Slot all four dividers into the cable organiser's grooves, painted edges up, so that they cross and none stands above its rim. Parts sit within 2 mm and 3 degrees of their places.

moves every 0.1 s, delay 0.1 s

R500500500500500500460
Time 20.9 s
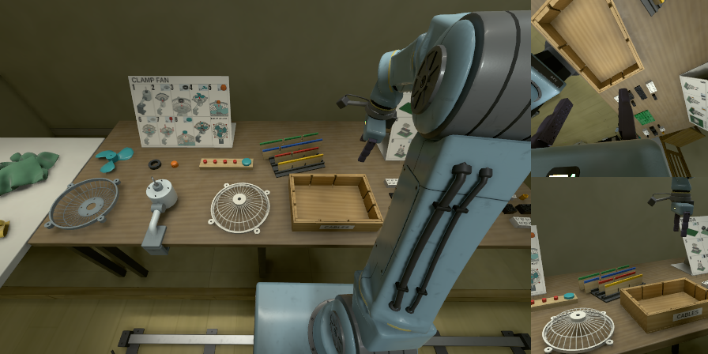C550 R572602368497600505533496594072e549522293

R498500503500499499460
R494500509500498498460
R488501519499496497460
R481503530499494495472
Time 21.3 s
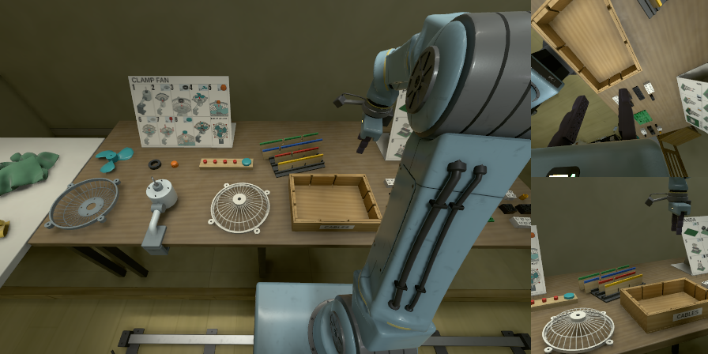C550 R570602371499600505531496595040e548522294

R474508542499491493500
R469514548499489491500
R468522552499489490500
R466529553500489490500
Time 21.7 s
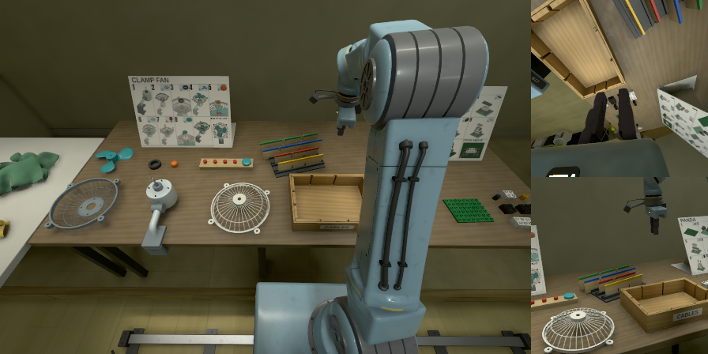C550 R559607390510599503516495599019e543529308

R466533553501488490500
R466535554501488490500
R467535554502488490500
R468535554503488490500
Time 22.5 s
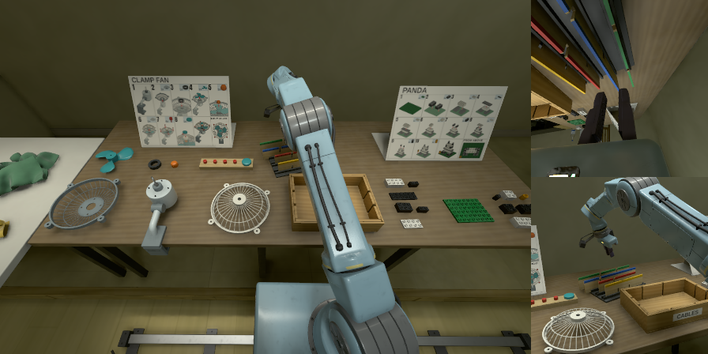C550 R532636433535592514480492598019e522570345

R494521513502495496500
R498514505
R500506501
hold
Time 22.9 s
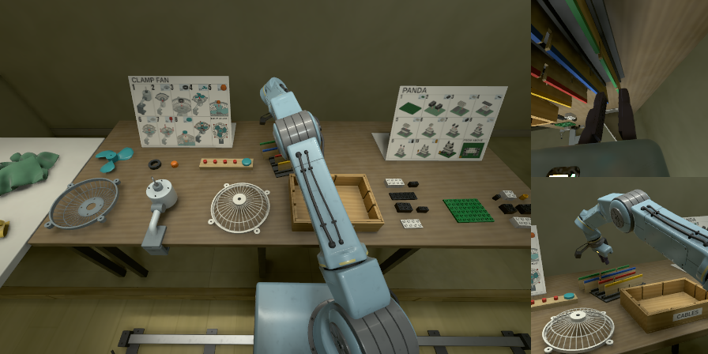C550 R529644438539590518474492596019e519581349

hold
R501500500
R501501500
R501502499
R501506499500499500500
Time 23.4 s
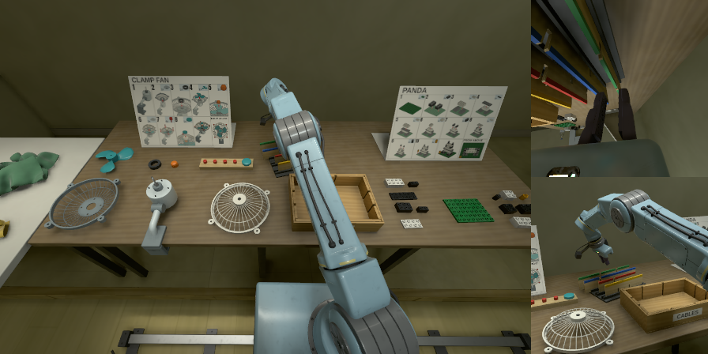C550 R529645438539590518474491596019e519581349

R500511499
R500518499
R500522499
R501521499
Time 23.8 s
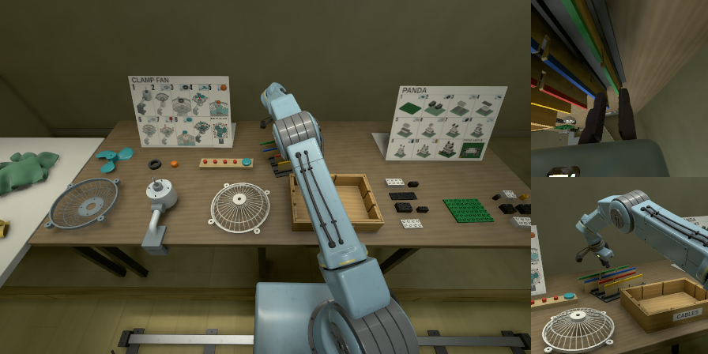C550 R530649437538590519473491596019e519581349

R501518498
R501513495
R502508492
R501503494
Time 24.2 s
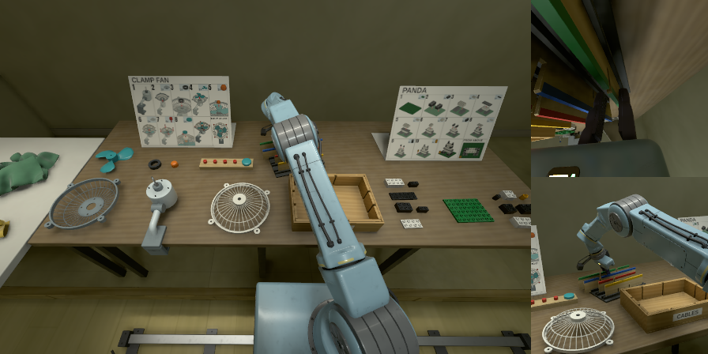C550 R530657436538590519473491596019e518583350

hold
hold
R500500500500500500482
hold
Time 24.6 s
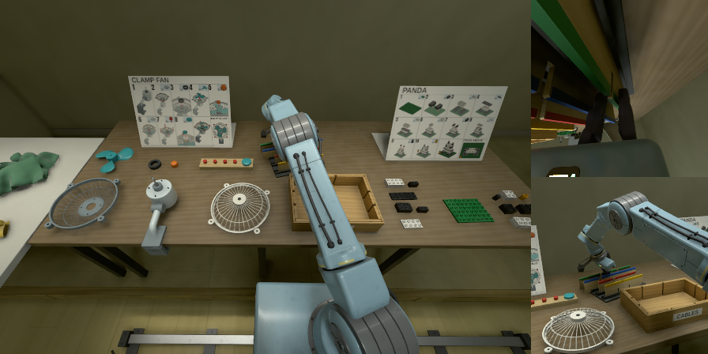C550 R530658435538590519473491596019e518582349

hold
R500500501
hold
hold
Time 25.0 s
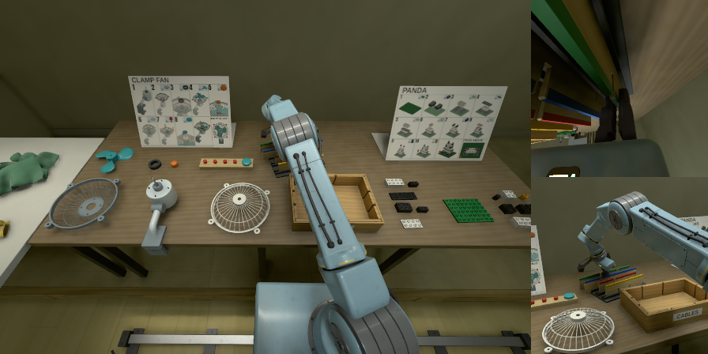C550 R530658435538590519473491596004e518582349

hold
hold
hold
R501496500
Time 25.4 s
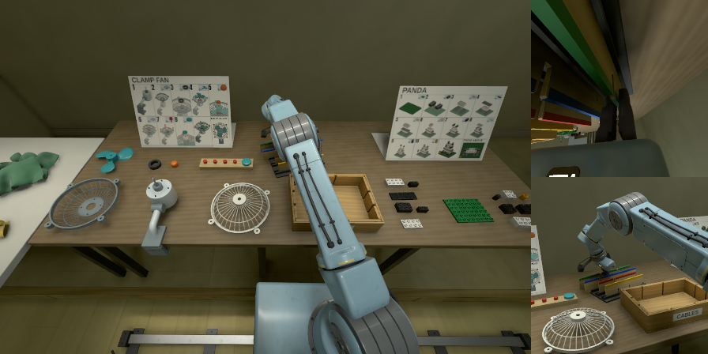C550 R530658435538590519473492596004e518582349

R501489500
R500479500
R500471500
R500467499500499500500
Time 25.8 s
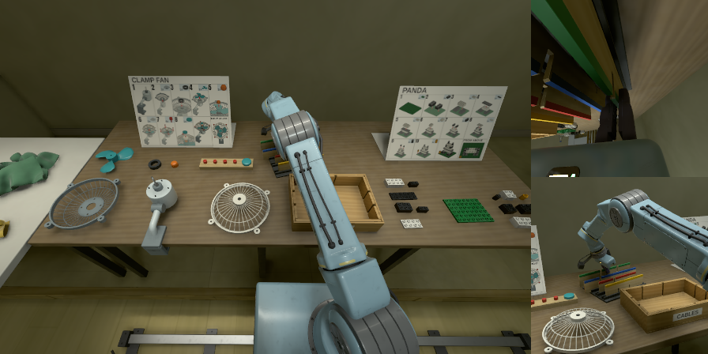C550 R530653435538590519473491596004e518580348

R501466497500498500500
R503474493500493500500
R505484487500487499500
R508492480499480499500
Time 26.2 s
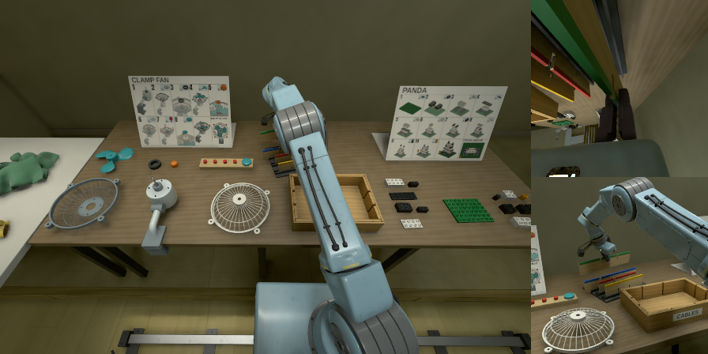C550 R531640433537590521468491594004e520571344

R508497475499475500500
R511500471499471500500
R511500468500469499500e529461475
R511499466500468499500
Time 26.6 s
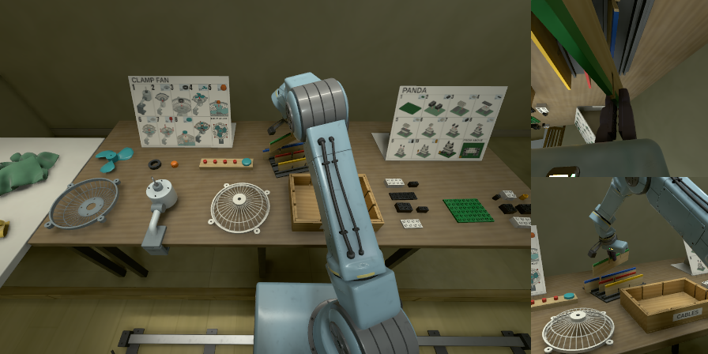C550 R535638423528590532437493577004e526554335

R511499466499467499500
R511500466499467499500
R512500466500467499500
R511500466500468499500
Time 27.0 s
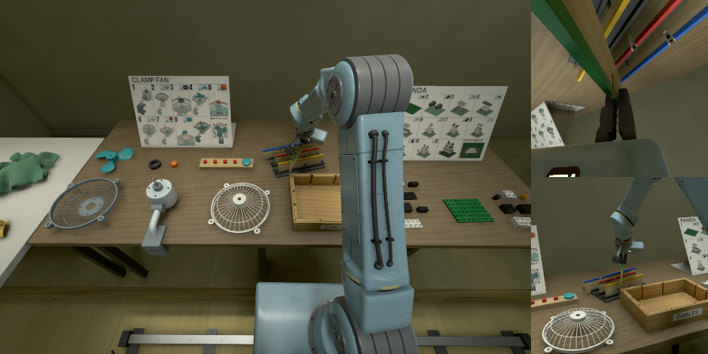C550 R539638408511591541407494537004e541540324

R511500467499469499500e544487481
R511500468499470499500e543491482
R511501469500470499500e544495482
R510501470500471499500e544498483
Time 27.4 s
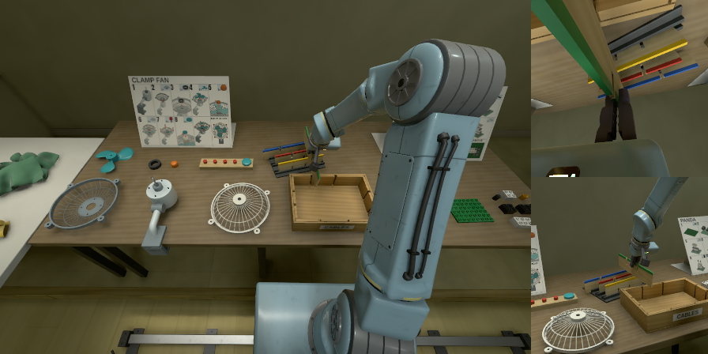C550 R544638394492591541401496491004e559534315

R510501469500471499500e544500482
R511500468500471499500e542502482
R511501468500471500500e543505481
R511501467500470500500
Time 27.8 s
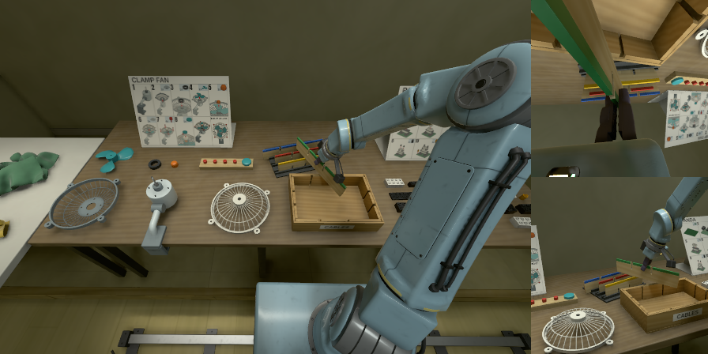C550 R548638380477591535414498449004e577533307

R512501466500469500500
R513501464500468500500
R513502464500468500500
R513502464500468500500
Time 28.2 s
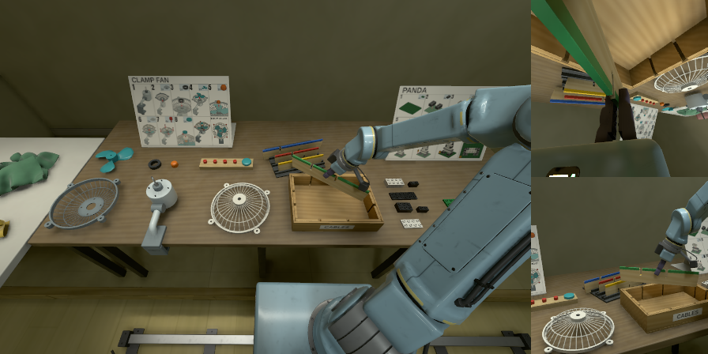C550 R553638365464591522447499415004e595537298

R512505467499471500500
R511508472499475500500
R508508480500482500500
R505505488500489500500
